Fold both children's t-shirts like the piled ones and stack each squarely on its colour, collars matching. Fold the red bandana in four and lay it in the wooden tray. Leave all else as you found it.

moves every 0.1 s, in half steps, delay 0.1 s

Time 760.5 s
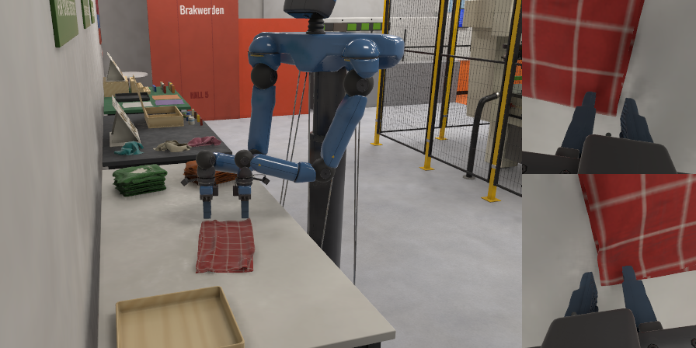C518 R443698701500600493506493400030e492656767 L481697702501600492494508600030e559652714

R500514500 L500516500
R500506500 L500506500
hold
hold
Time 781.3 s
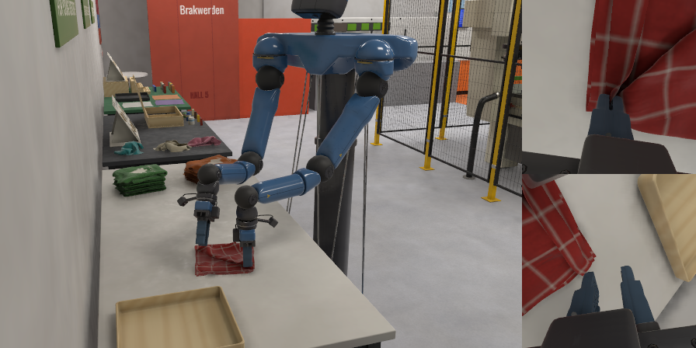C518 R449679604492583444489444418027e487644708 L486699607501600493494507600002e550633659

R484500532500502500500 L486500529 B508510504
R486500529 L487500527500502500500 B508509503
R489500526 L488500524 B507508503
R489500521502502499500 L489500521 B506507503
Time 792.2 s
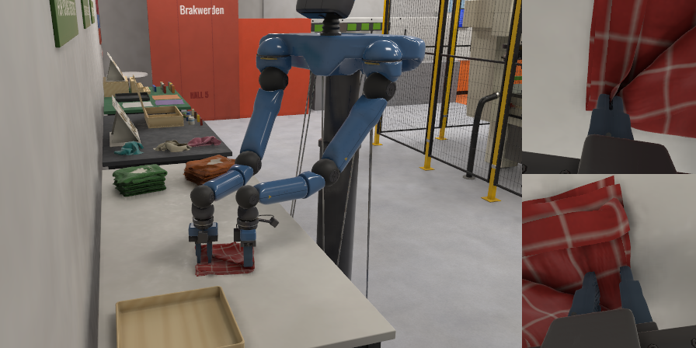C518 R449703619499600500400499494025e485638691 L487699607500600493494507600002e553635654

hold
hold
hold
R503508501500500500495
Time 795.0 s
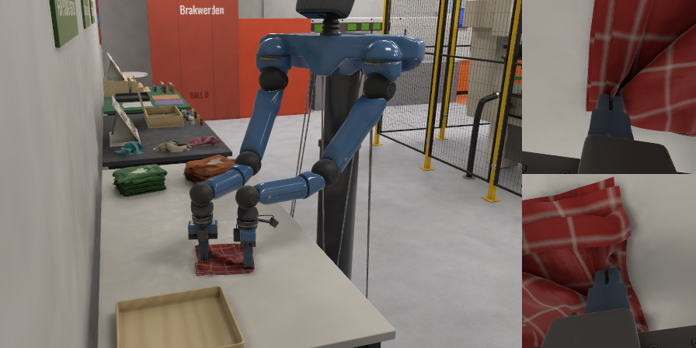C518 R449700620500600500400500494002e485638691 L486699607500600493494507600002e553635654

R498496505
R498500507
R498500511
R497500514
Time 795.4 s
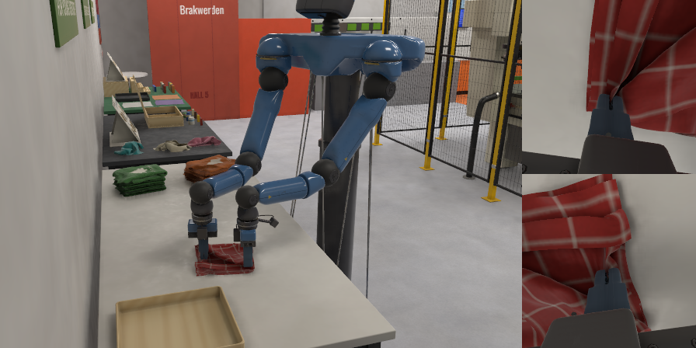C518 R449700621500600500400500494002e485639692 L486699607500600493494507600002e553635654

R497500514
R499500513
R499500513
R499502513
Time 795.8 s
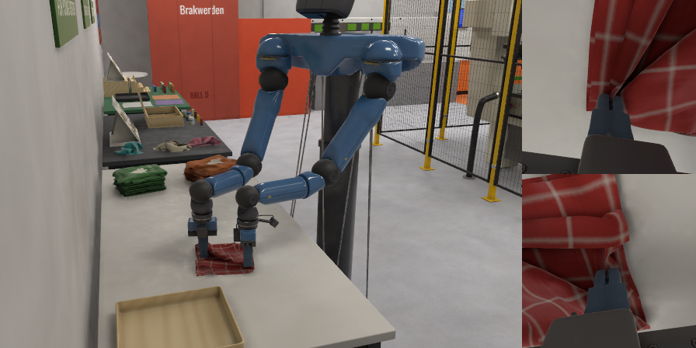C518 R448700624500600499400500494002e485641695 L486699607500600493494507600002e553635654

R498504511
R499502509
hold
R499500503
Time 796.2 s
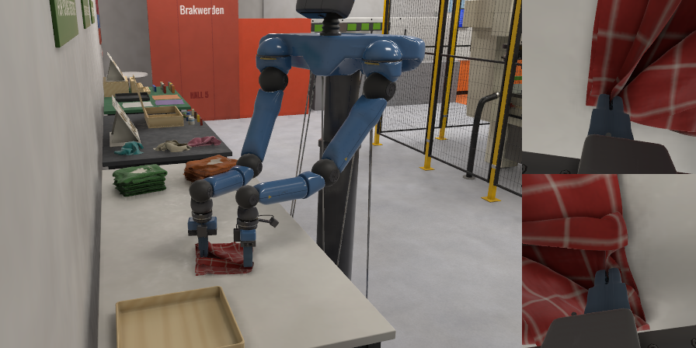C518 R448700626500600499400500494002e486642697 L486699607500600493494507600002e553635654

hold
hold
hold
hold
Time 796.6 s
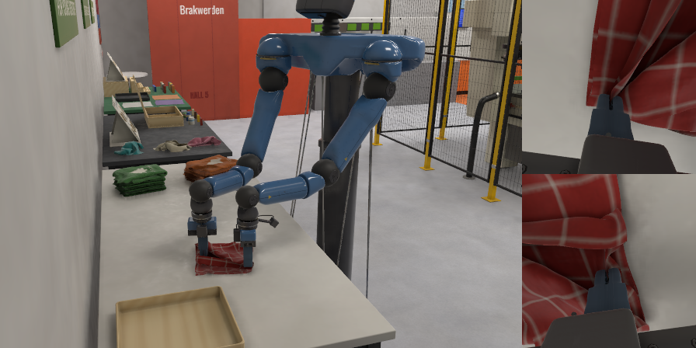C518 R448700626500600500400500494002e486642697 L486699607500600493494507600002e553635654

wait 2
R500502500
R500506500
R500506500
R500506500501500502500
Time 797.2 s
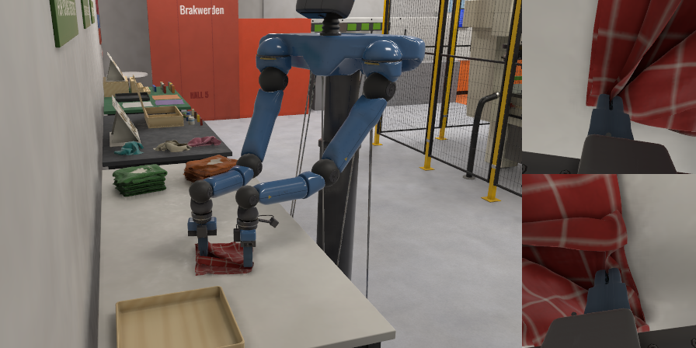C518 R448701626500600500400500494002e486642697 L486699607500600493494507600002e553635654

R500506500
R502506499500500500510
R500502500500500500508
R498500501500500500516
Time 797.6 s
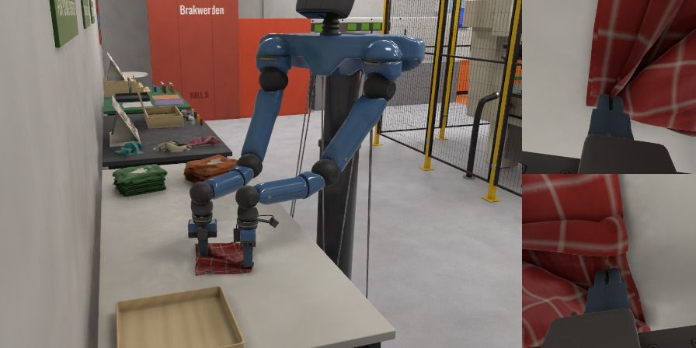C518 R448702626500600500400500494002e486642697 L486699607500600493494507600002e553635654

hold
R498500501
hold
R500500500500500500508
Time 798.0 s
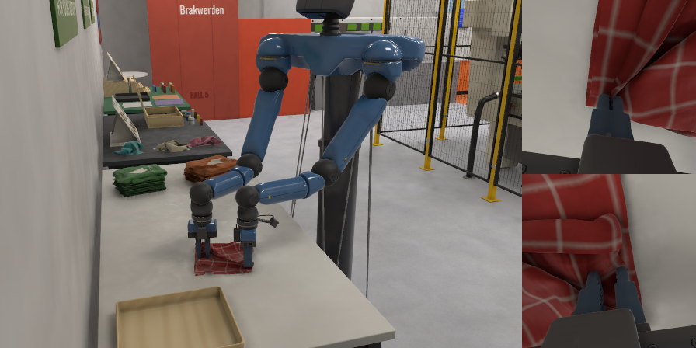C518 R448702626500600500400500494018e486642697 L486699607500600493494507600002e553635654

R500500500
R498500501500500500504
hold
hold
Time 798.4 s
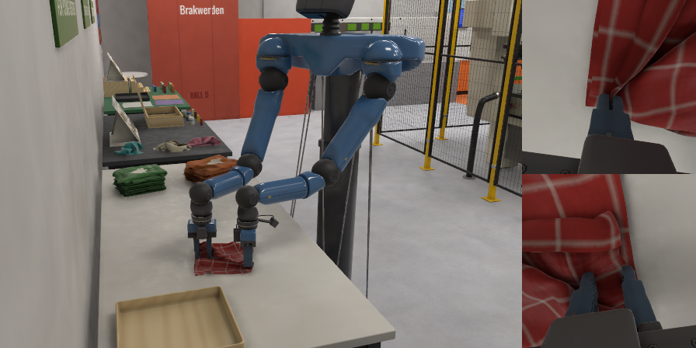C518 R447702626500600500400500494030e486642697 L486699607500600493494507600002e553635654

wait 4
R500498500
R500496500
R499492498
R499488496
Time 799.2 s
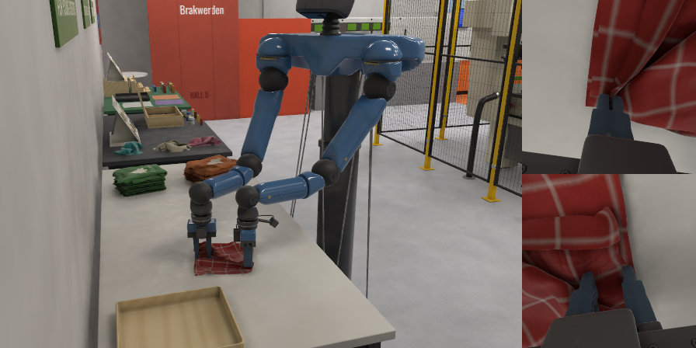C518 R447702626500600500400500494030e486642697 L486699607500600493494507600002e553635654

R499484496
R499484498
R499484496502496499500
R498482494500490500500
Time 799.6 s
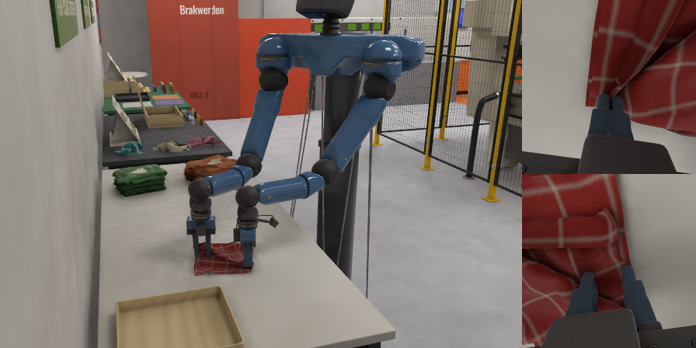C518 R447699626500600500400500494030e485641696 L486699607500600493494507600002e553635654

R500480494500480500500
R502478493500472500500
R501476491500470500500
R500476489500468500500
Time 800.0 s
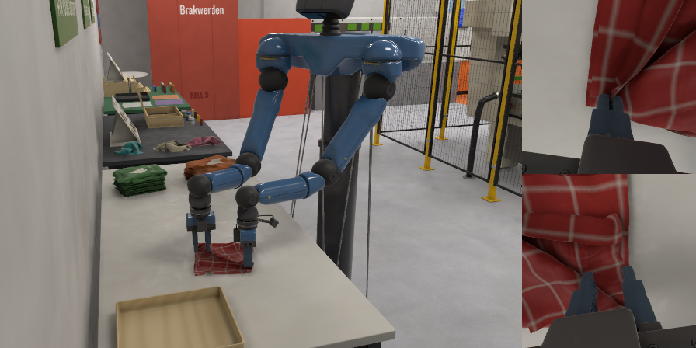C518 R447694624500600500403500477030e485640695 L486699607500600493494507600002e553635654

R500476489500468500500
R500480489500470500500
R500482489500470500500
R500484489500468500500
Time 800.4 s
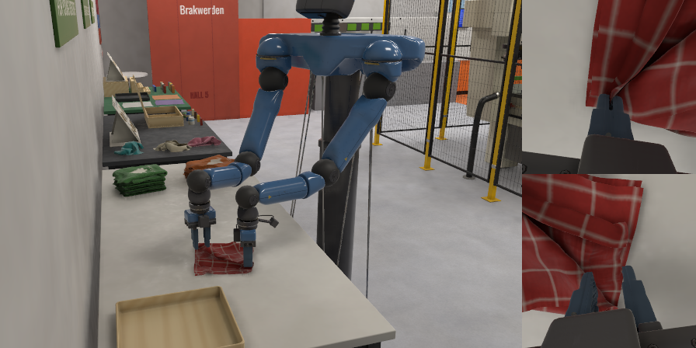C518 R447690622500600500411500455030e484639692 L486699607500600493494507600002e553635654

R501488491500466500500
R502492493500464500500
R502492493500462500500
R501492491500462500500
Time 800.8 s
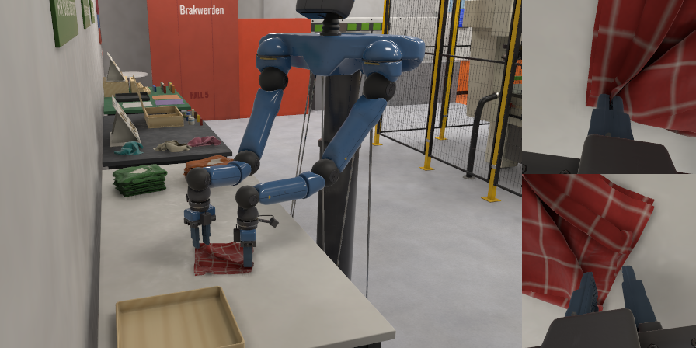C518 R447687620500600500426500433030e484637690 L486699607500600493494507600002e553635654

R501492491500462500500
R501494491500462500500
R502494493500462500500
R502494493500464500500
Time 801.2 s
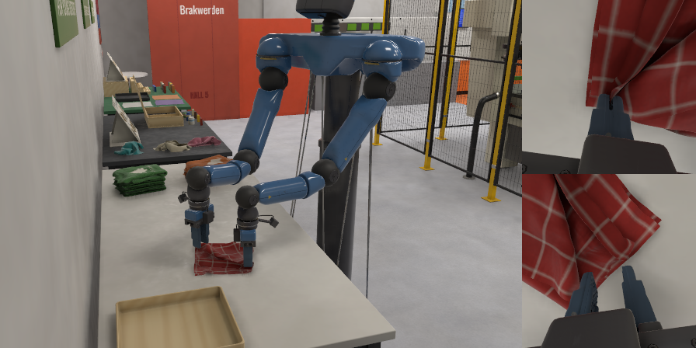C518 R447686618500600500449500414030e483636689 L486699607500600493494507600002e553635654

R502494493500464500500
R501496491500462500500
R502496493500462500500
R502496493500464500500
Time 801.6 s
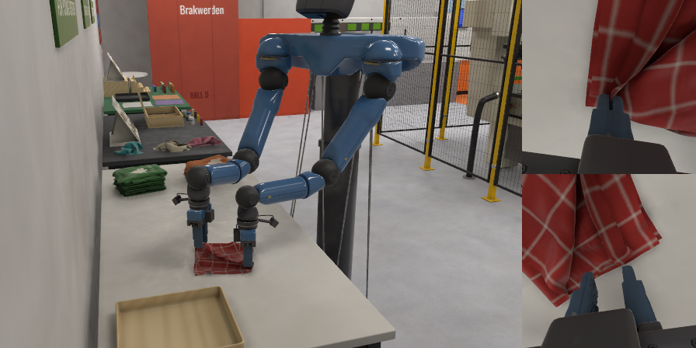C518 R447685616500600500475500403030e483634687 L486699607500600493494507600002e553635654

R502496493500464500500
R502498495500466500500
R501500497500476500500
R501500497500484500500
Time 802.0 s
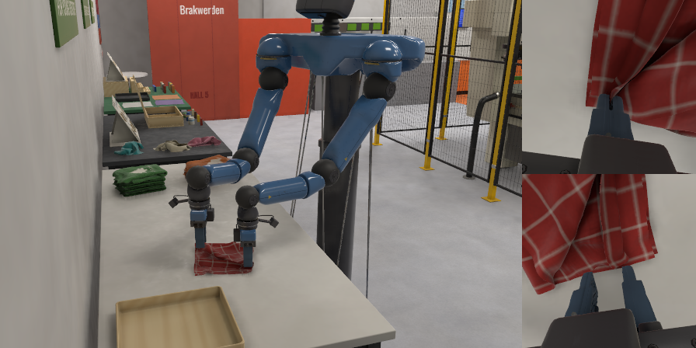C518 R448685615500600500501500400030e483633686 L486699607500600493494507600002e553635654

hold
R500498500
hold
hold
R501504504500500500485
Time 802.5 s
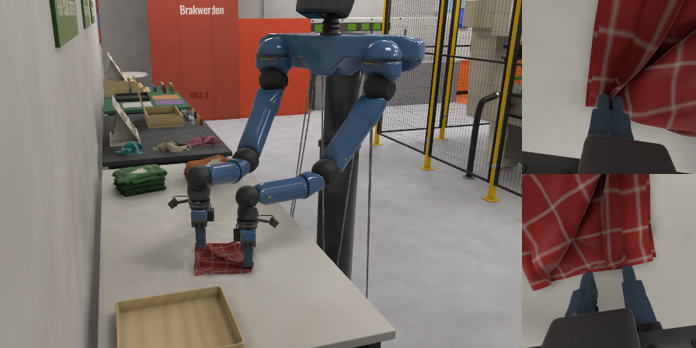C518 R448684614500600500506500400030e483633686 L486699607500600493494507600002e553635654

R504510509498502501470
R506520515498504501500
R508526521497506499500
R510528520497506499500
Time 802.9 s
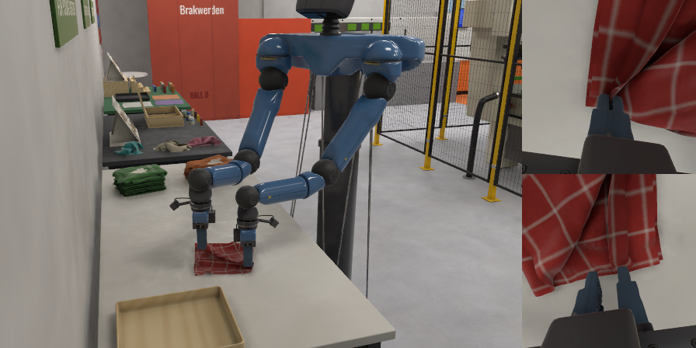C518 R449688617500600500504500400013e484635688 L486699607500600493494507600002e553635654

R509530518498506501500
R506528515498506501500
R505526513497506499500
R503524507497506499500
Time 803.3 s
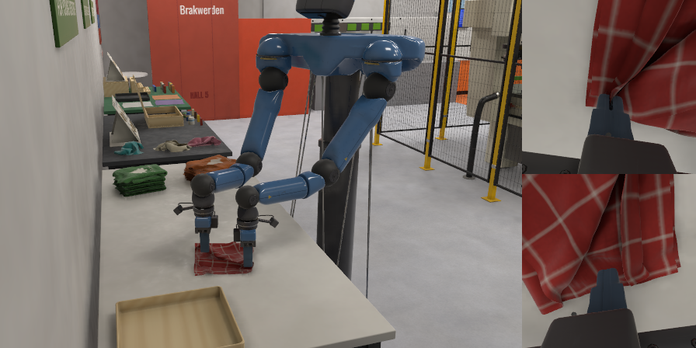C518 R450694620500600498499498400000e486639693 L486699607500600493494507600002e553635654

R501524504498504501500
R501522502498502501500
R503520501
R500518500
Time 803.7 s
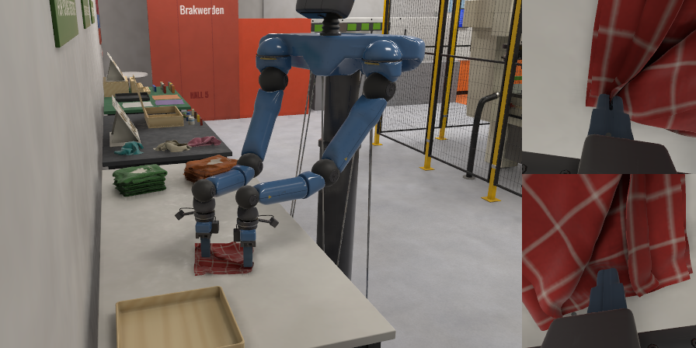C518 R451699621500600496496496400000e486641695 L486699607500600493494507600002e553635654

R500516500
R500510500
R500504500
hold
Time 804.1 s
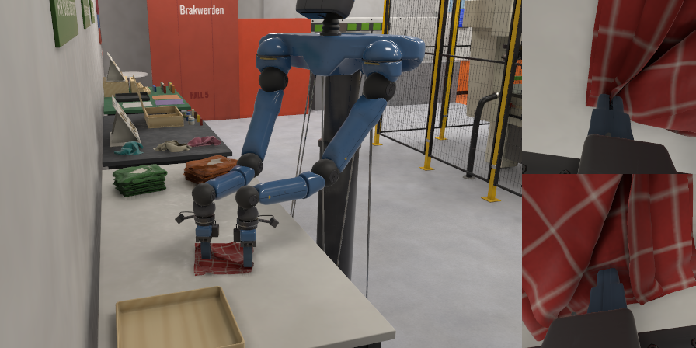C518 R450702621500600496496496400000e486641695 L486699607500600493494507600002e553635654

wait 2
R500502500
R500504500
hold
R502502499500500500510
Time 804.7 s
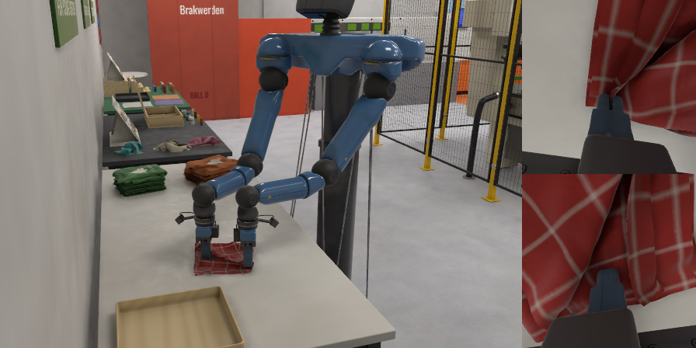C518 R450703621500600496496496400000e486641695 L486699607500600493494507600002e553635654

R501502497500500500508
R500502496500500500514
R500502494
R500502489500500500523
R500502489
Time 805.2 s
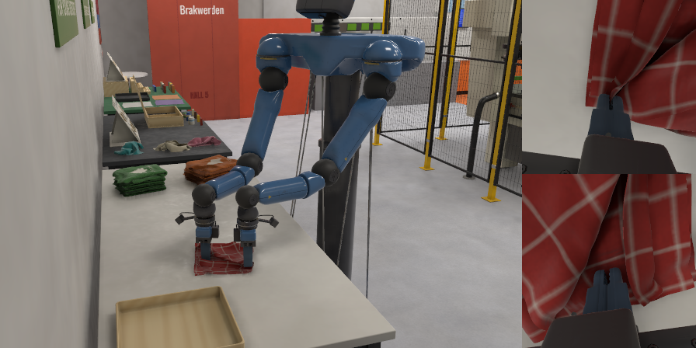C518 R451703620500600496496496400006e486640694 L486699607500600493494507600002e553635654

R500502489498500501526
R499502492
R499502492500500500510
R500502489
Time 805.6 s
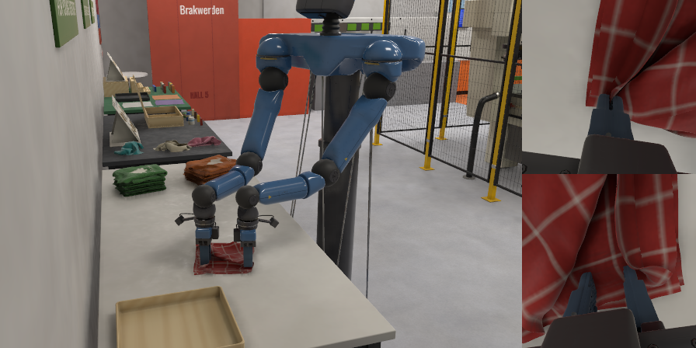C518 R451702618499600496496496400032e486639692 L486699607500600493494507600002e553635654

R500502489500500500510
R499502487
R500502489499500498510
R499502487
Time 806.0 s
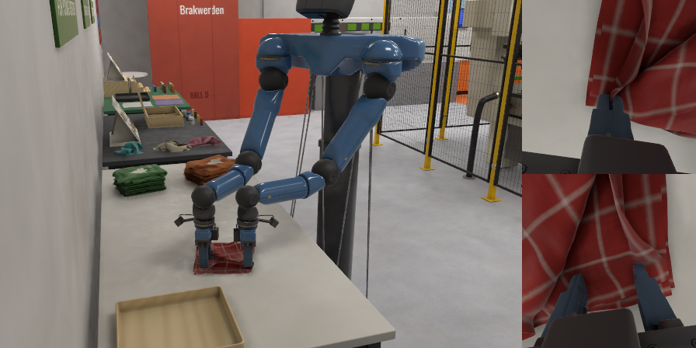C518 R450702616499600496497496400052e485637689 L486699607500600493494507600002e553635654

R498502488500500500510
R499502487
R500502489498500501508
R500502489
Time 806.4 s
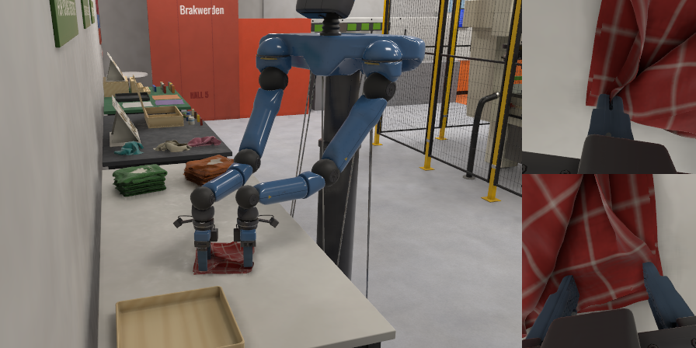C518 R450702613500600497497497400072e484635687 L486699607500600493494507600002e553635654

R501502491498500501506
R501502491
R499502492
hold
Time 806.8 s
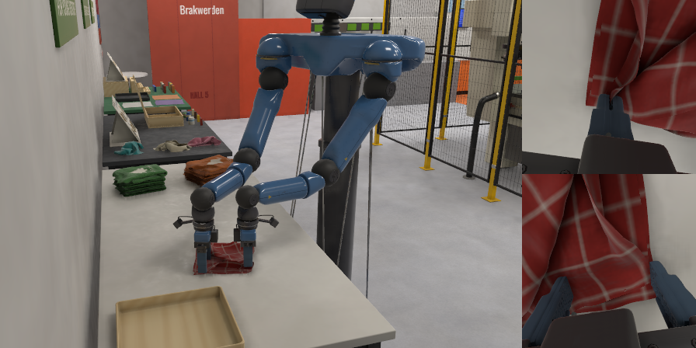C518 R450702611499600496497496400086e484633685 L486699607500600493494507600002e553635654

hold
hold
hold
R500498500499500498497
R500494500
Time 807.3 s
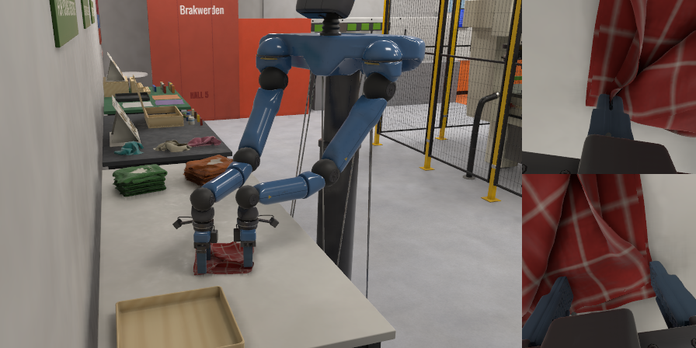C518 R450702610499600496497496400086e484633684 L486699607500600493494507600002e553635654

R499488498
R500482500498500501496
R501478502
R501478502500502500494
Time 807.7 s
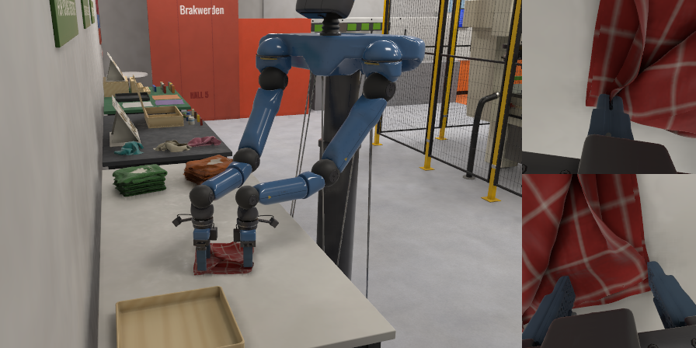C518 R450699610500600496496496400081e484633685 L486699607500600493494507600002e553635654

R501478502502504499500
R504478505502508499491
R509480518502512499500
R514480531500516500490
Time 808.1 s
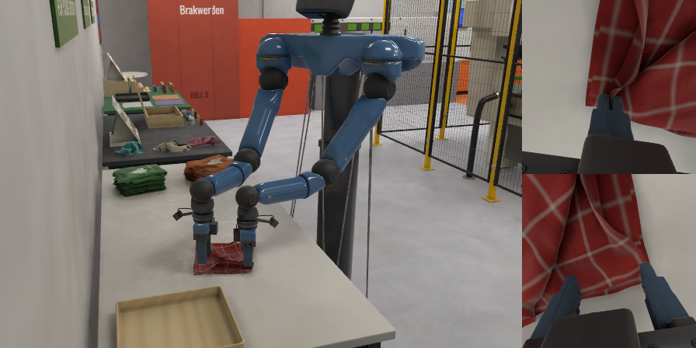C518 R451694611500600496492496400066e484634686 L486699607500600493494507600002e553635654

R518480542500516500500
R522482547502516499491
R525486548504516499500
R526490546502518499495
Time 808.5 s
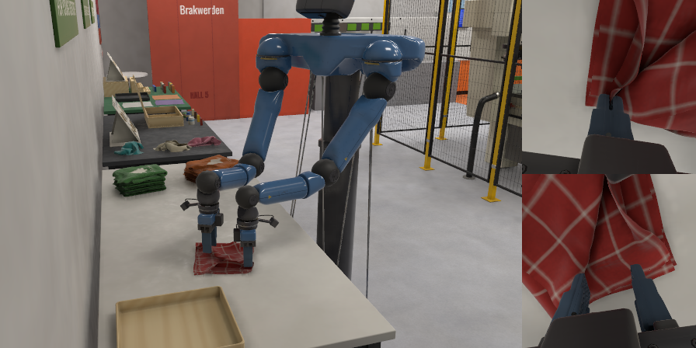C518 R455690621500600497480497402047e488641693 L486699607500600493494507600002e553635654

R529496542502518499500
R530502540502518499495
R532504539502518499500
R534506538501520497495
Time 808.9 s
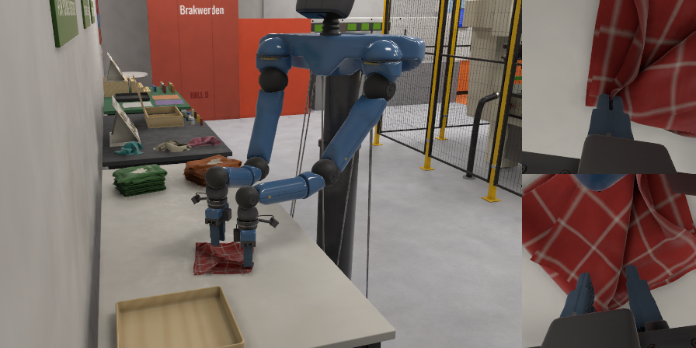C518 R461690630499600498466498406037e492646702 L486699607500600493494507600002e553635654

R535508534503520497500
R530510527504518499500
R520512518502514499500
R511514511500510500500
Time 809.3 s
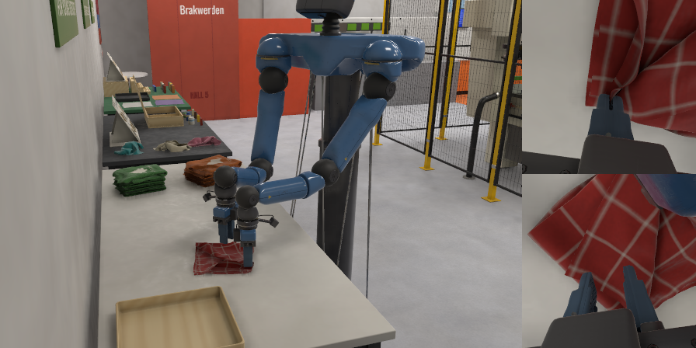C518 R468692637500600499453499412032e497650709 L486699607500600493494507600002e553635654

R505516507500506500500
R504516505
R503518503
R503522503
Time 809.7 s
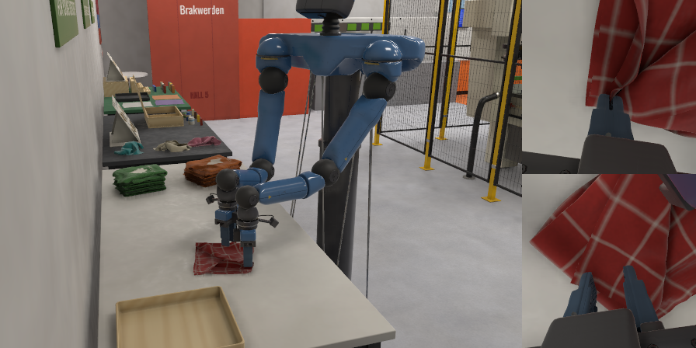C518 R469695638500600499450499413032e498651711 L486699607500600493494507600002e553635654

R503524501
R503522501
R501516502
R500510500
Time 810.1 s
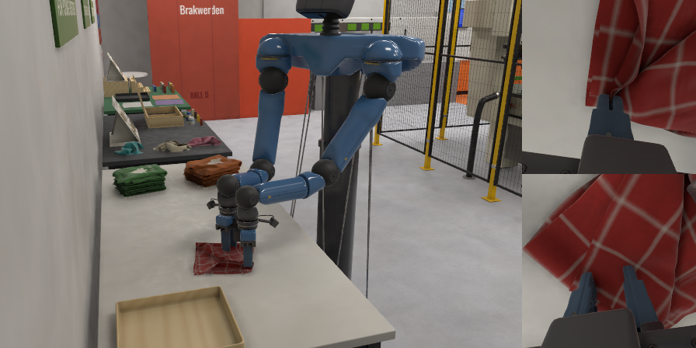C518 R470700638500600499450500413032e498652712 L486699607500600493494507600002e553635654

R500506500
R500502500500500500497
hold
hold
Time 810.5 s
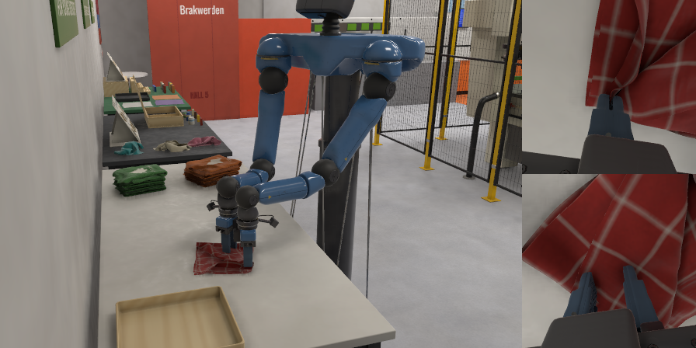C518 R470701638500600499450500413032e499652713 L486699607500600493494507600002e553635654

hold
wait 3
R500502500
R500504500
R500504500
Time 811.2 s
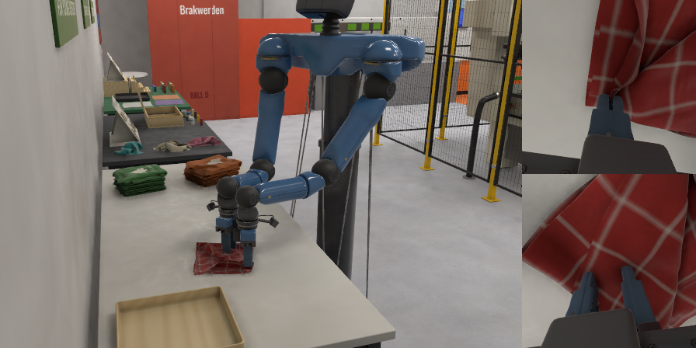C518 R469702638500600499450500413029e498652713 L486699607500600493494507600002e553635654

R500504500
R501506502
R501504502500500500496
R500504500
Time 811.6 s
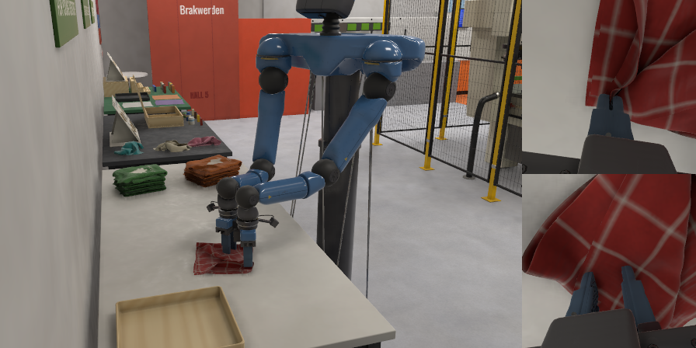C518 R469702638500600499450500413029e498652713 L486699607500600493494507600002e553635654

hold
hold
hold
hold
R500504500500500500495
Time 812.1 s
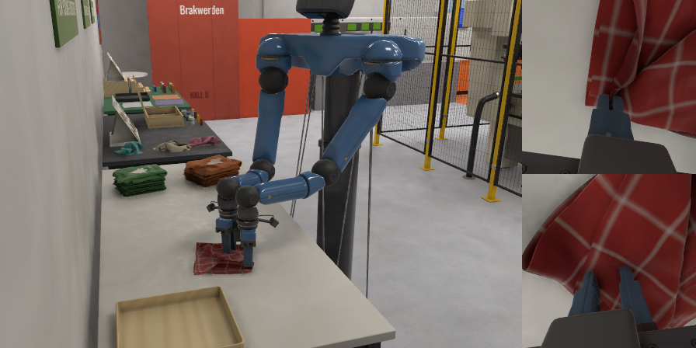C518 R469702638500600500450500413025e498652712 L486699607500600493494507600002e553635654

hold
hold
hold
R500504500500500500494
hold
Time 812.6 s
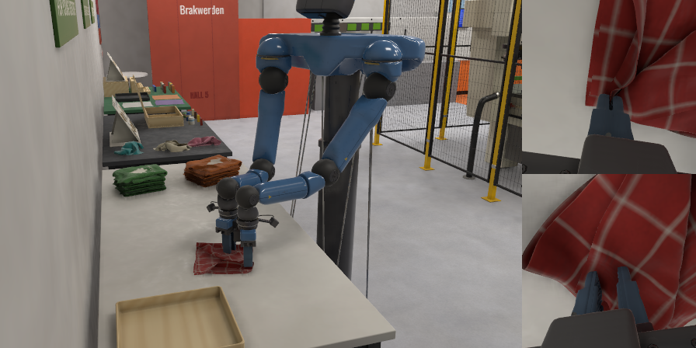C518 R469702638500600500450500413015e498652712 L486699607500600493494507600002e553635654

hold
R500506500
R499504498500500500493
R499504498500500500492
R499506498
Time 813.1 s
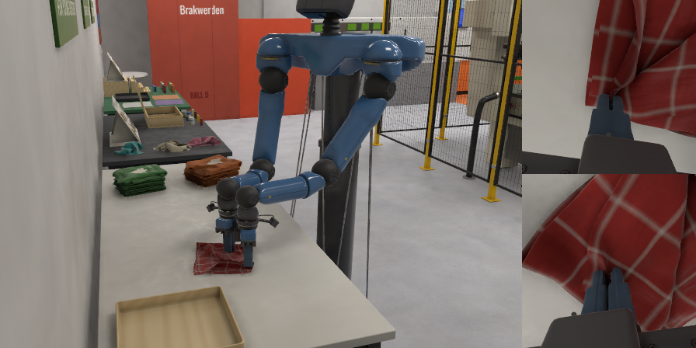C518 R469702638500600500450500413005e498652712 L486699607500600493494507600002e553635654

R499504498500500500495
hold
R500506500
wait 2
R500498500
R497494499497500499500
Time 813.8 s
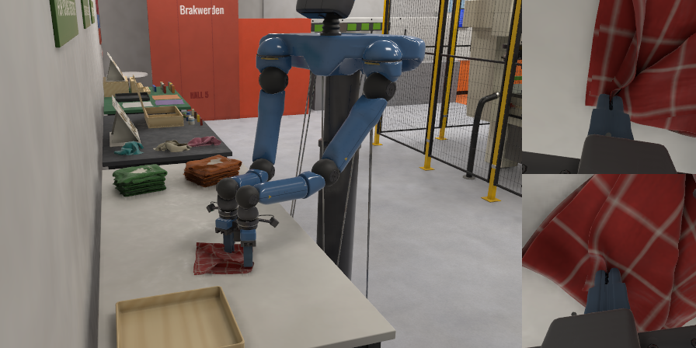C518 R469702638500600500450500414002e498652712 L486699607500600493494507600002e553635654

R497488497496500500500
R497480497496500500500
R497476497494500500500
R496478495492502501500
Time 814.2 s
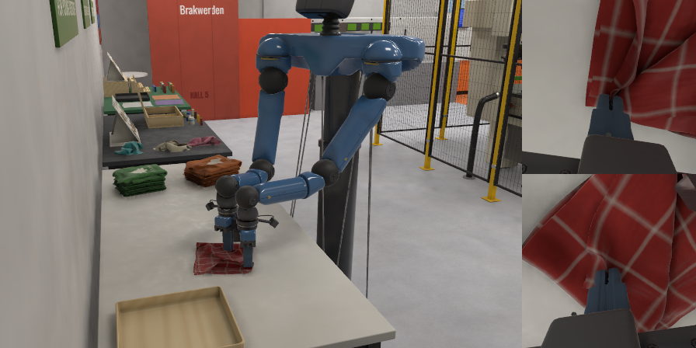C518 R469700637501600497450498414002e498652712 L486699607500600493494507600002e553635654

R495480493492502501500
R495482491491502499500
R495488493
R496492495496500500500
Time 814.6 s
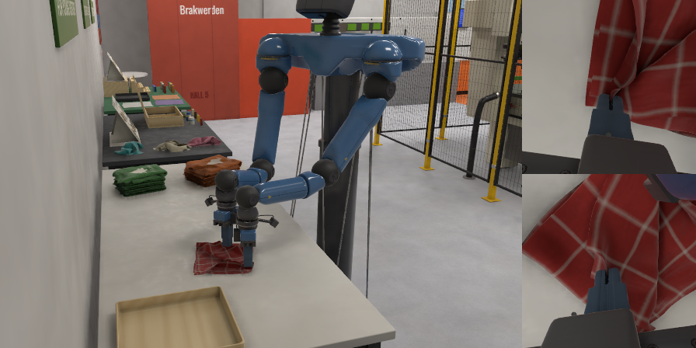C518 R468695636500600491449492414002e498652713 L486699607500600493494507600002e553635654

hold
hold
hold
R499494498498502501500
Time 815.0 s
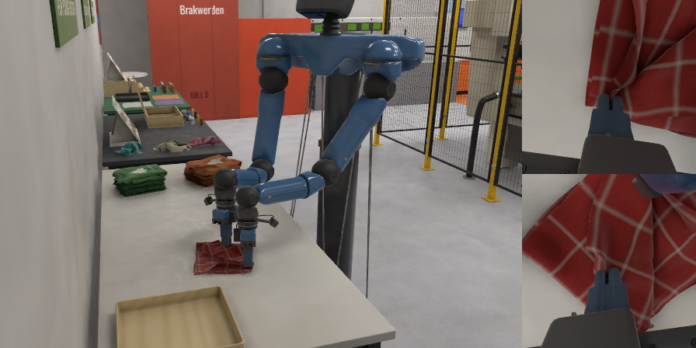C518 R467694635501599489449491415002e498652713 L486699607500600493494507600002e553635654

R498488494496502500500
R493480488493502498500
R489472483491502499500
R488472479489504500500
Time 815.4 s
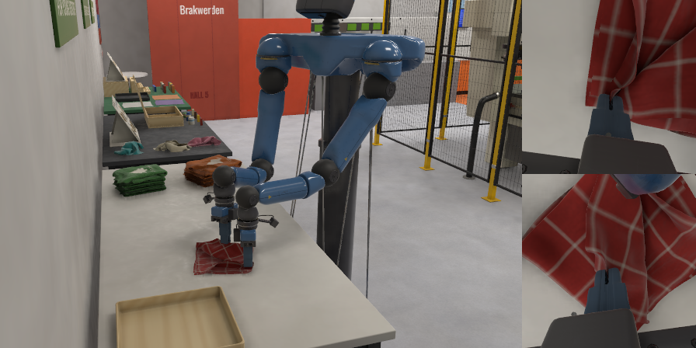C518 R466691633501599485447488416002e497652713 L486699607500600493494507600002e553635654

R487480477489504500500
R486488475489504498500
R485494473490504497500
R485498472491504499500
